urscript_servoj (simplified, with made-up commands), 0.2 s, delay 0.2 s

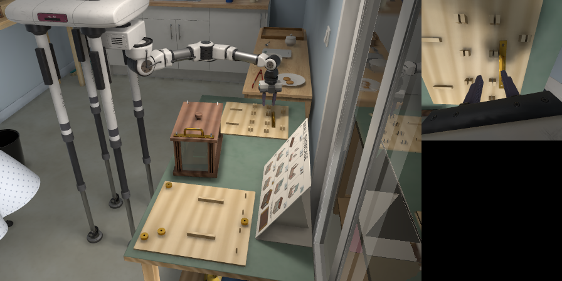R joints -50 89 92 67 90 88 57, 848 184 101, -1 0 -100, 96 28 -1, 40. Torso joints 650. Base. Camera 916 -1517 965, -18 82 -55, 98 21 -1
servoj([-0.8801, 1.5467, 1.6077, 1.1734, 1.5715, 1.5390, 0.9971])
rq_move(162)
set_torso([0.650])
set_base([0.000, 0.000, 0.0000])

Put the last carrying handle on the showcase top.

servoj([-0.7654, 1.5106, 1.6250, 0.9987, 1.5907, 1.4953, 1.2636])
set_base([0.000, 0.000, 0.0001])
